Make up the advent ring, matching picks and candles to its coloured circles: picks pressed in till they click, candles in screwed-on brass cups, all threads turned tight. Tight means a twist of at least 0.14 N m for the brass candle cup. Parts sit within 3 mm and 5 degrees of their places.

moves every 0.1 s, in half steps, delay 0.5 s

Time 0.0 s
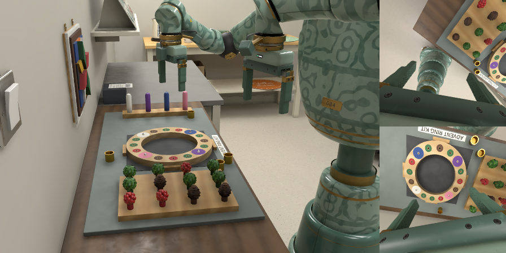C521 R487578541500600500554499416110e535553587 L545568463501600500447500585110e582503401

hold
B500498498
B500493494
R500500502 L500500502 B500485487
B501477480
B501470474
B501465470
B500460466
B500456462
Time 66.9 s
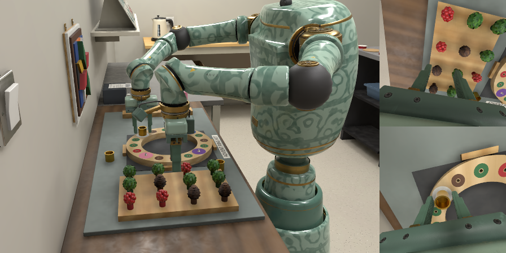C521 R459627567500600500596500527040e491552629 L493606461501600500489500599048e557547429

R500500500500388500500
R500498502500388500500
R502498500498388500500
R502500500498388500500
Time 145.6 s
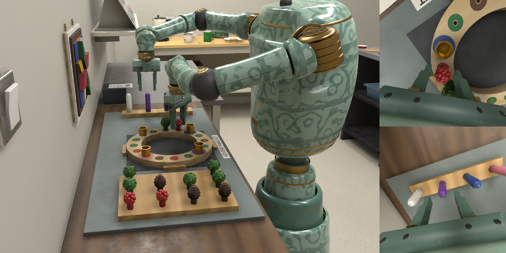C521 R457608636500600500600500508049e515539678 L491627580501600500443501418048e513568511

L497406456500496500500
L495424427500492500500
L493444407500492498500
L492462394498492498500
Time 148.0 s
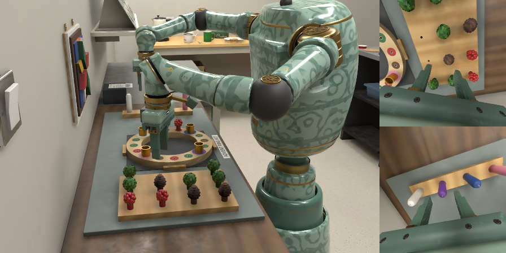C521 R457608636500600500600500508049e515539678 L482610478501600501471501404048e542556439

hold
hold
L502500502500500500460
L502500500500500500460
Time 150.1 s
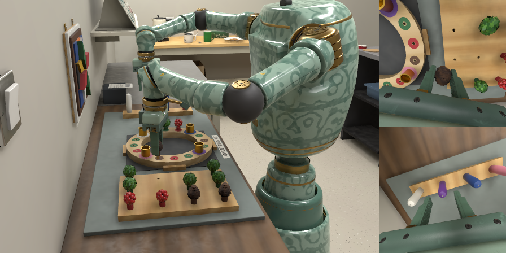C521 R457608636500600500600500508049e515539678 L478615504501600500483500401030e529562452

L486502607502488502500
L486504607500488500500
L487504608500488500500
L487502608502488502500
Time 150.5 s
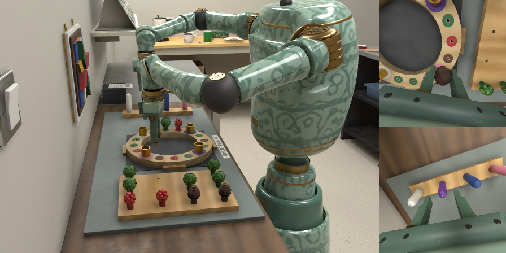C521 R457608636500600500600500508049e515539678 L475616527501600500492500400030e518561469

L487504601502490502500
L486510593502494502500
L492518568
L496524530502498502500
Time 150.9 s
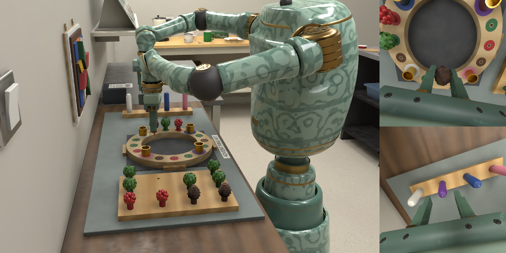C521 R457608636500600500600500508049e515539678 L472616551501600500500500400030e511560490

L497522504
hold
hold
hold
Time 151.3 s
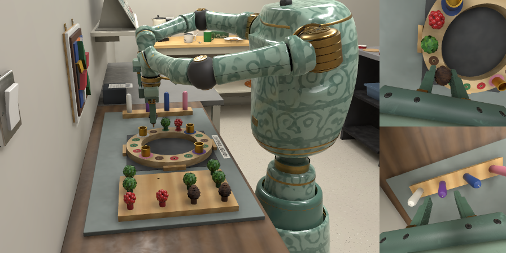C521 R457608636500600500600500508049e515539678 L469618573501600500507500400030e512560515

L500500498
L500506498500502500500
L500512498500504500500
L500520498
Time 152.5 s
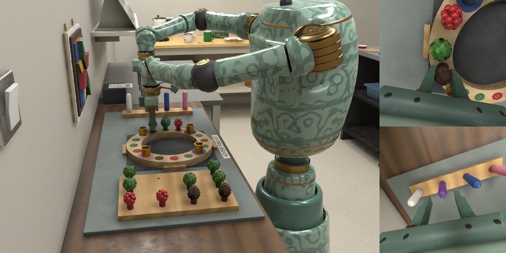C521 R457608636500600500600500508049e515539678 L468627577501600500506500400030e514564521

hold
hold
L502494500
hold
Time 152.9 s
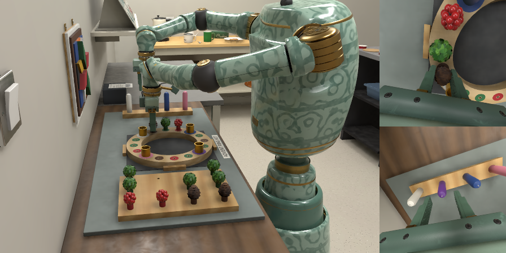C521 R457608636500600500600500508049e515539678 L468628577500600500506500400030e514564521

L502494500498502500518
hold
hold
hold
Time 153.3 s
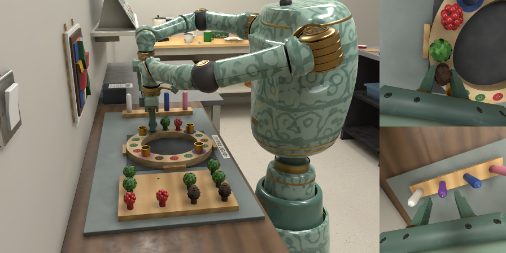C521 R457608636500600500600500508049e515539678 L468627576500600501507501400030e514564520

L500490500
L502454500
L505420495
L512406482e480452459
L522412466500502498500e480454439
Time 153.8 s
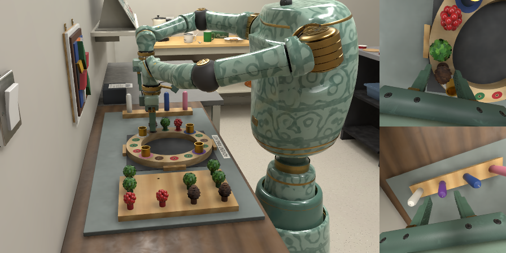C521 R457608636500600500600500508049e515539678 L468626577500600500506500400048e514564521

L539440441e484470409
L554468419500504498500
L560488408
L560498408498504498500
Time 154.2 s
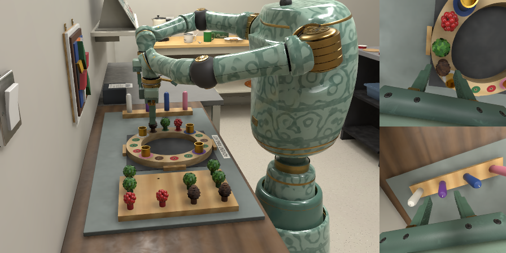C521 R457608636500600500600500508049e515539678 L468618576500600500506500400048e512560518

L560502408498504498500
L560502408498504498500
L563502407500504498500
L563502407500504498500
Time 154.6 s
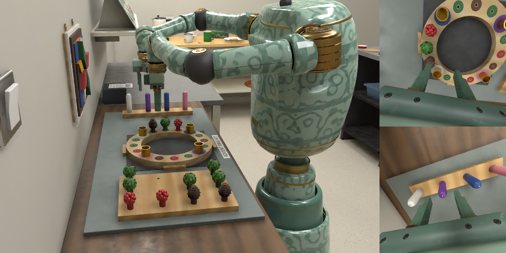C521 R457608636500600500600500508049e515539678 L476604565500600500504500400048e509553500

L562504409498504498500
L562504409498504498500
L562502409498504498500
L562504409498504498500
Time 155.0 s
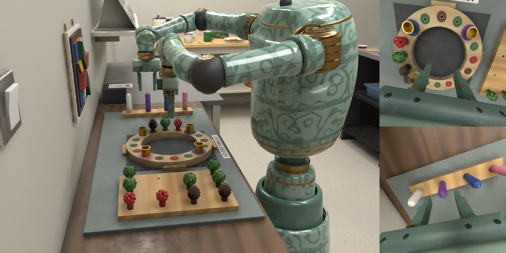C521 R457608636500600500600500508049e515539678 L488604545500600500501500400048e513553477

L562508409498504498500e582510421
L557518412498504498500
L549546424498504498500
L538572445500504498500
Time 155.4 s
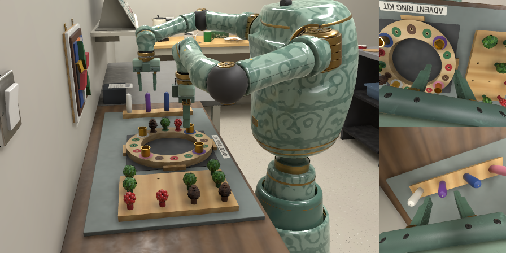C521 R457608636500600500600500508049e515539678 L501604526499600501498501400048e524553456

L524586466
L510584482498502500500
L504570493
L502550498
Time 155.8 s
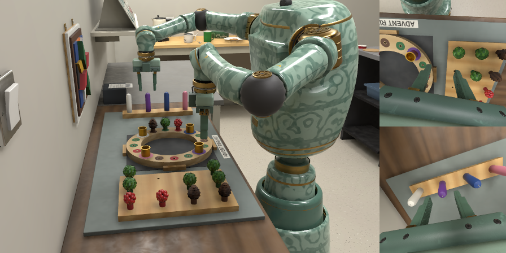C521 R457608636500600500600500508049e515539678 L513606506500600500495500400048e541555439

L502524500
hold
L500500500
hold
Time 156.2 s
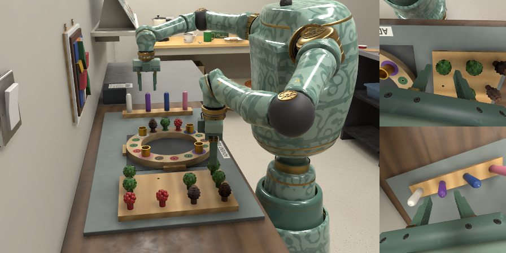C521 R457608636500600500600500508049e515539678 L518623498501600501493501400048e553564434

L500498500500500500460
L500498500500500500460
L500498500500500500460
hold
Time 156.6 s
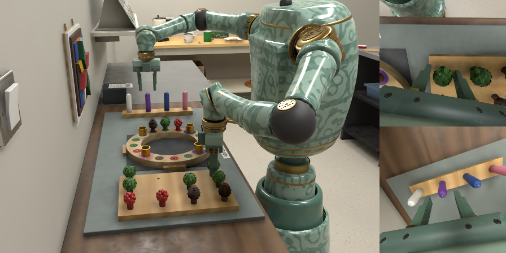C521 R457608636500600500600500508049e515539678 L519630498500600500493500400048e554567435

L502490500
L502460500
L500434510
L496430536
L493444562
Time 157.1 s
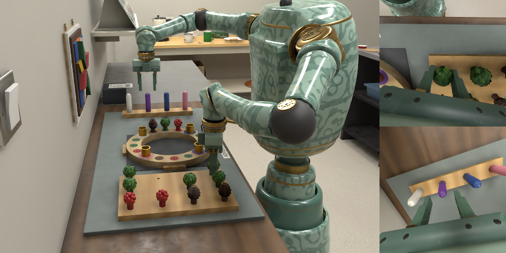C521 R457608636500600500600500508049e515539678 L519629498501600500493500400034e554567435

L489464581
L488482594
L490494598502502500500
L490500598
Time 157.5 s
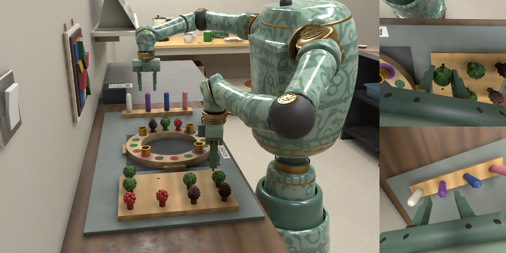C521 R457608636500600500600500508049e515539678 L519622499500600500493500400034e553563434

L490502598
L488506598
L487508599
L490508598e460514594
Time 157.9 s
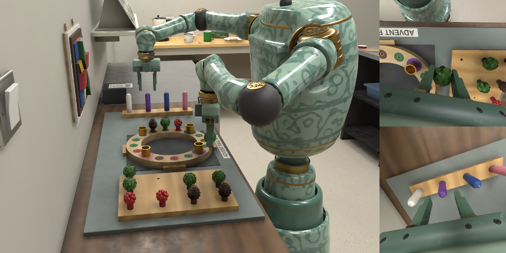C521 R457608636500600500600500508049e515539678 L516613515501600499493500400034e536560445

L490508598e470516594
L488510596502502500500e476514593
L489514590e486514587
L491520572e493520570
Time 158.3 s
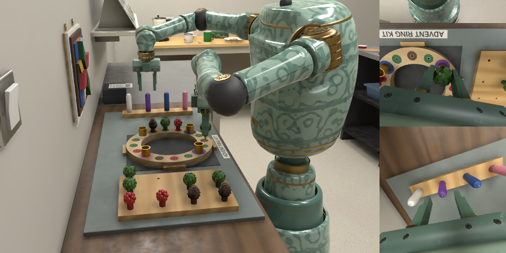C521 R457608636500600500600500508049e515539678 L514614536501600500492500400034e521561464

L496526538
L500528510
hold
L500504498
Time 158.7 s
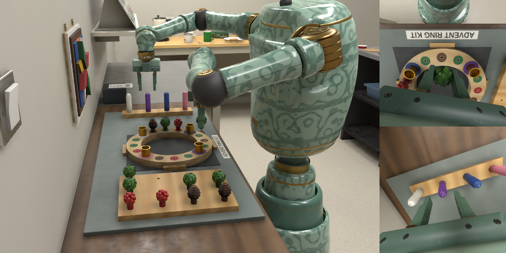C521 R457608636500600500600500508049e515539678 L511616557501600500491500400034e513563484

hold
hold
hold
hold
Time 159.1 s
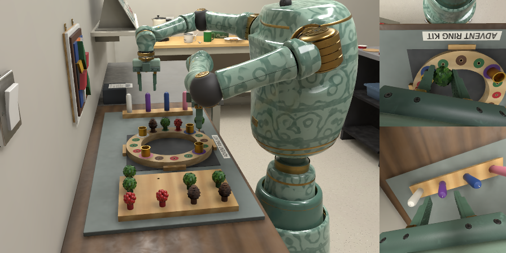C521 R457608636500600500600500508049e515539678 L510621567501600500491500400034e513567494

hold
L500500498
hold
hold
L500506500500502500500
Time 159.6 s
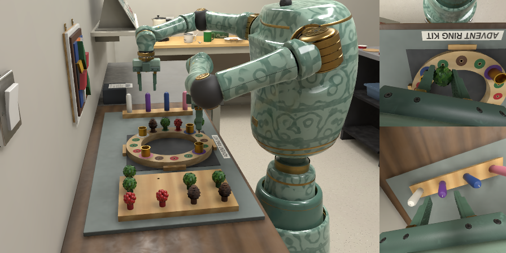C521 R457608636500600500600500508049e515539678 L510622567501600501491501400034e513568494

L500514500
L500522500498502500500
L500526500
L500526500
L500524498
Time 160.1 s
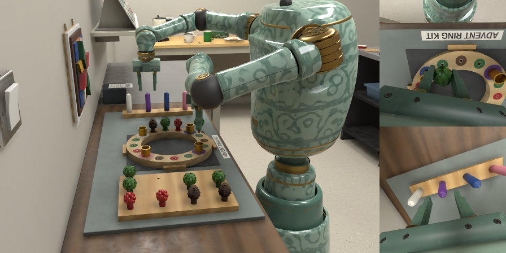C521 R457608636500600500600500508049e515539678 L510622567501600501491501400034e513568493

L500516498
L500514498500500500500
L500504498
L500496498
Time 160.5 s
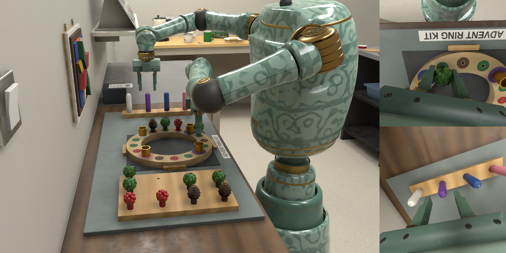C521 R457608636500600500600500508049e515539678 L510627567501600500489500401034e514571494

L500494498
hold
hold
hold
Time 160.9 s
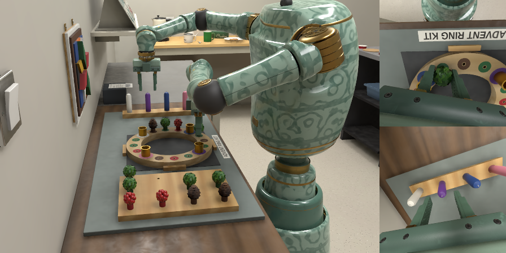C521 R457608636500600500600500508049e515539678 L510627567500600500489500401034e515572494

L500494498500500500514
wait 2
L500500500
L500480500
L502442500
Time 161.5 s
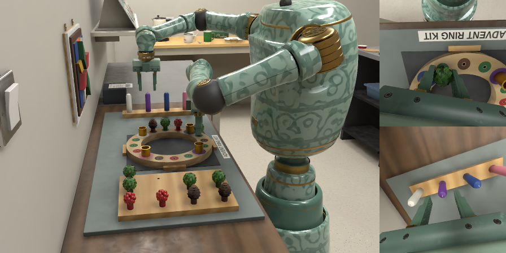C521 R457608636500600500600500508049e515539678 L510627567501600500489500401034e514572494

L502412492
L499404475500502500500e485432476
L497420446500504500500
L497446418500506498500
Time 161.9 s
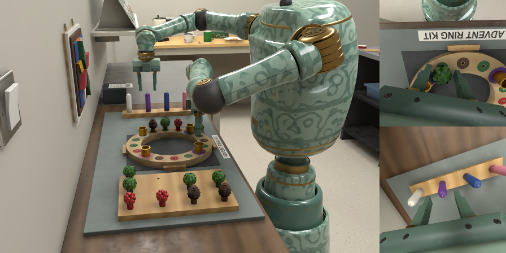C521 R457608636500600500600500508049e515539678 L510627567501600500489500401048e514571494

L495470397498506498500
L497488389498506500500
L495496389500508500500e546508397
L495500389500508498500e556514401
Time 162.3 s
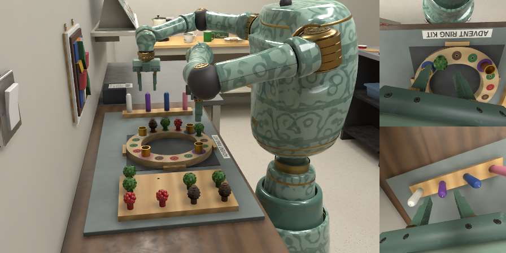C521 R457608636500600500600500508049e515539678 L510611564500600500489500401048e511559491

L495500387498506498500e563510405
L497498387498506500500
L497500387498508500500
L495500387498508500500
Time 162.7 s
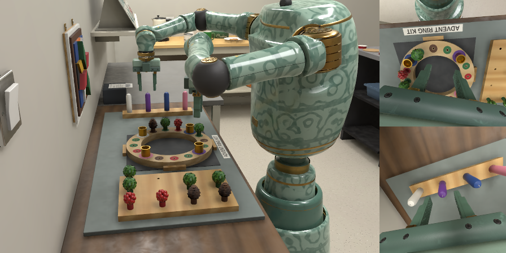C521 R457608636500600500600500508049e515539678 L509603544500600500484500401048e515554472

L495498389498506500500
L497498389498506500500
L497498389498506500500
L495498389500506500500
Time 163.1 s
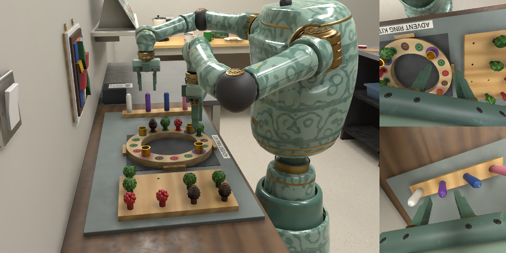C521 R457608636500600500600500508049e515539678 L507602520500600501479501402048e529556451

L494502391500506500500
L496512393498508500500
L496534405498508500500
L496564423498506502500
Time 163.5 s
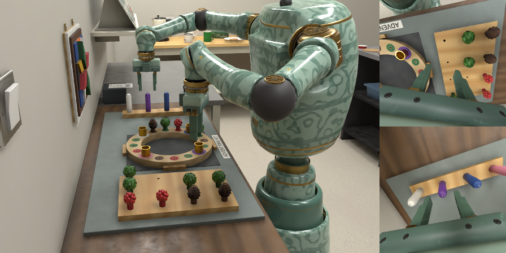C521 R457608636500600500600500508049e515539678 L506602496500600501474501403048e546556436

L497584448498506502500
L498592473
L498584489500504500500
L498566498
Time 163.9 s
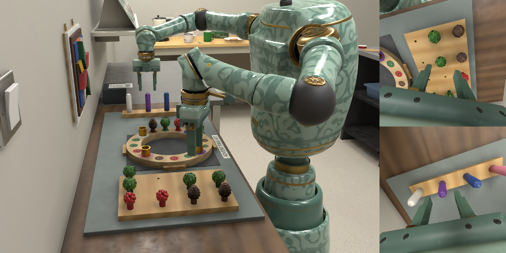C521 R457608636500600500600500508049e515539678 L505603473501600501469501405048e562554428

L500542502
L502518502
L502504502
hold
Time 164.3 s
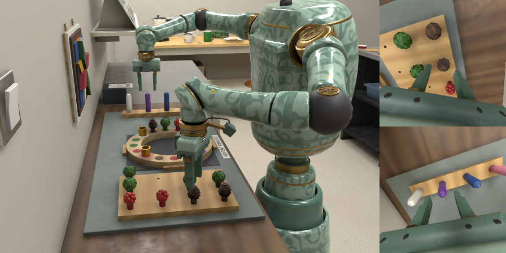C521 R457608636500600500600500508049e515539678 L504620460501600500465501406048e568559427

hold
hold
hold
L500498502
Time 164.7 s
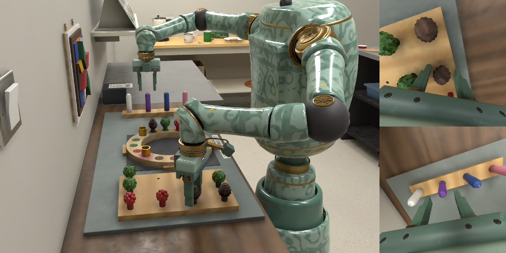C521 R457608636500600500600500508049e515539678 L504630460501600501464501407048e568563428

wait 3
L502500500500500500460
L502500500500500500460
L500500500500500500460
L500498500500500500490
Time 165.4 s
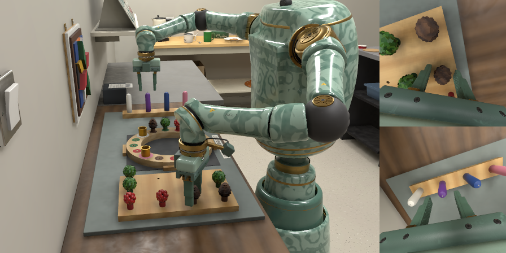C521 R457608636500600500600500508049e515539678 L504630460501600501464501407048e568564429

L502482500500500500490
L502450500500500502490
L503426513
L504416538500502500500
L507430565500506498500
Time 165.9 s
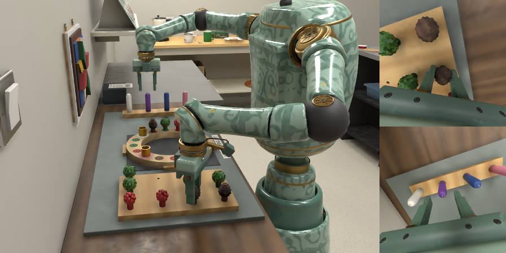C521 R457608636500600500600500508049e515539678 L504630460501600501464501407031e568564429

L510452588500510498500
L511472601500510498500
L512486607500510500500
L512496607500510500500
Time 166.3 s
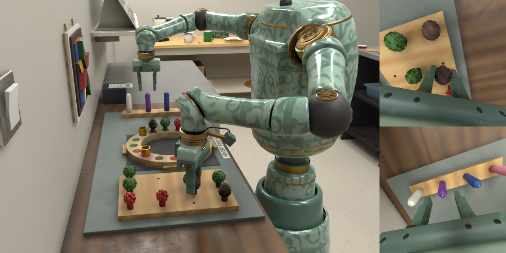C521 R457608636500600500600500508049e515539678 L504621461500600500464500407031e568560427

L512500607502510500500
L512504607502510500500
L512508607502510498500
L510508606500512500500
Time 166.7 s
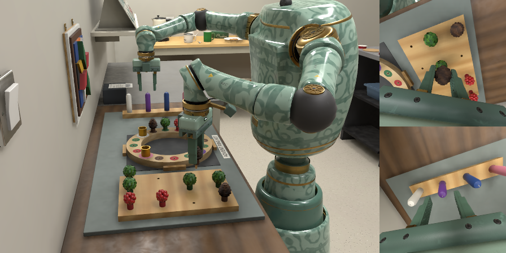C521 R457608636500600500600500508049e515539678 L506609479501600500459500409031e559559430

L510510606500512500500
L512510607502510500500
L512512607502510500500
L512514607502510500500
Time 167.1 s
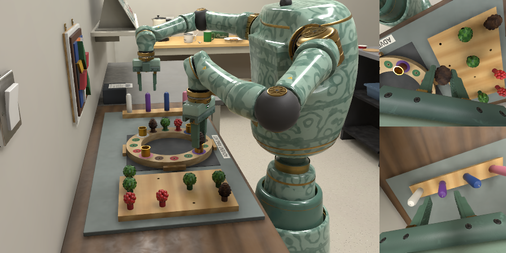C521 R457608636500600500600500508049e515539678 L508609502500600500452500412031e544562439

L511514604502510500500e455522595
L510518598502510500500e468526593
L510526590502508500500e478528585
L509530565e491528561
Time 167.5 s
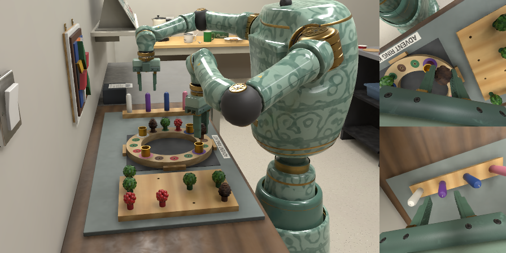C521 R457608636500600500600500508049e515539678 L511612525501600500445500417031e528564455

L504532531e504530528
L501524506e509524504
Le507512497
L500502498
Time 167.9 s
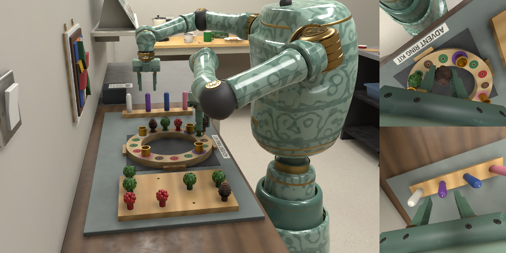C521 R457608636500600500600500508049e515539678 L513615547501600500439500421031e518568475

hold
hold
hold
hold
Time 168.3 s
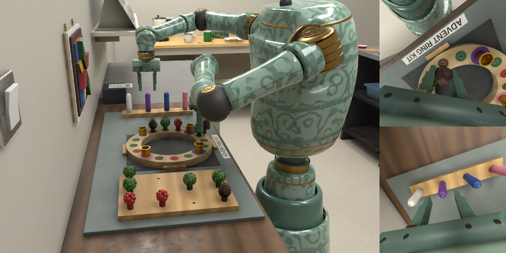C521 R457608636500600500600500508049e515539678 L514621556501600500437501422031e517574483

L500498498
hold
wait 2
L502508500498502500500
L502516500498504500500
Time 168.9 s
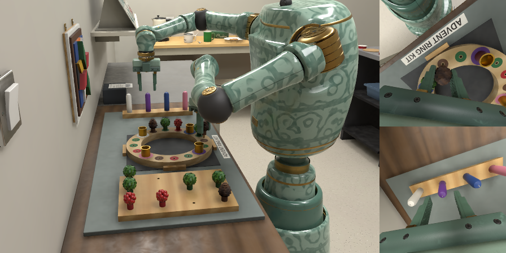C521 R457608636500600500600500508049e515539678 L514622556501600501437501422031e518574483

L502522500
L502524498
L502526498
L500524498
L500516498
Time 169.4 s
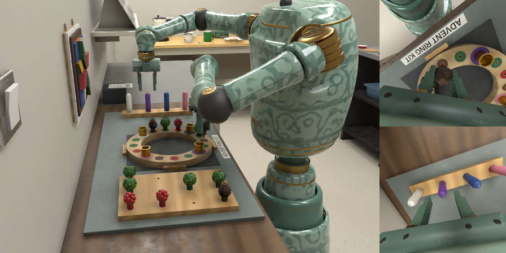C521 R457608636500600500600500508049e515539678 L514622556501600500437501422031e518574483

L500514498
L500504498
L500496498
L500494498
